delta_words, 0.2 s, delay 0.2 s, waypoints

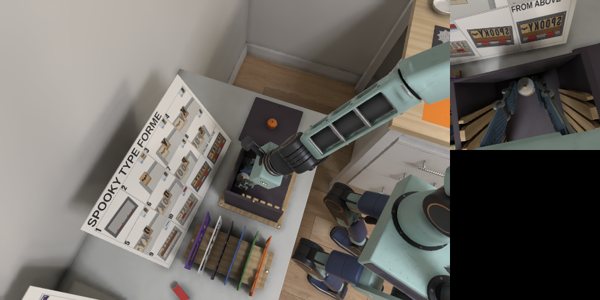R 45 848 289, -37 92 13, 33 0 94, 35. Base. Camera 892, -1 91 40, 100 1 0

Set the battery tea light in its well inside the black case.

R down 1 tipaway 0 open 12 B499500500
